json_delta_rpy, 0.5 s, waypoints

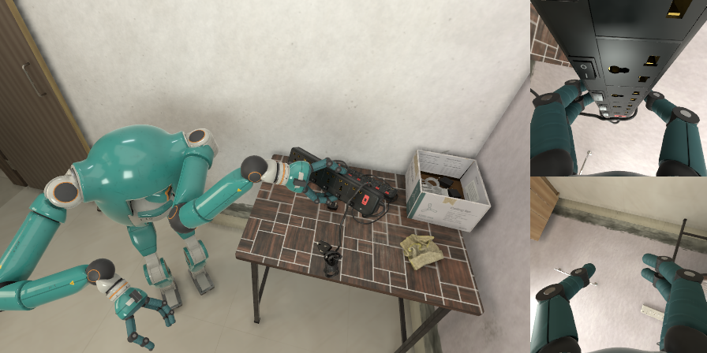R 578 -113 106, 77 36 -52, -59 72 -38, 66, tips 0 -42 146, 12 41 147, -12 41 147. L 584 454 410, 45 85 -26, -11 34 93, 62, tips 0 39 146, 12 -40 146, -12 -40 146. Camera 977 -9 972, -63 37 -68, 51 86 0

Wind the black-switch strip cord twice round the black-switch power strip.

{"right": {"position": {"x": -0.2, "y": -0.2, "z": 0.1}, "thumb": {"thumb_x": 0.0, "thumb_y": 0.4, "thumb_z": 0.4}, "index": {"index_x": 0.0, "index_y": 0.4, "index_z": 0.0}, "middle": {"middle_x": 0.0, "middle_y": 0.7, "middle_z": -0.2}}, "left": {"position": {"x": -2.9, "y": -12.1, "z": -15.3}, "rotation": {"roll": -21.2, "pitch": -3.2, "yaw": 1.6}, "grip": 0.37, "thumb": {"thumb_x": 0.0, "thumb_y": -31.2, "thumb_z": -8.2}, "index": {"index_x": 0.0, "index_y": 22.8, "index_z": -4.7}, "middle": {"middle_x": 0.0, "middle_y": 27.3, "middle_z": -6.0}}}
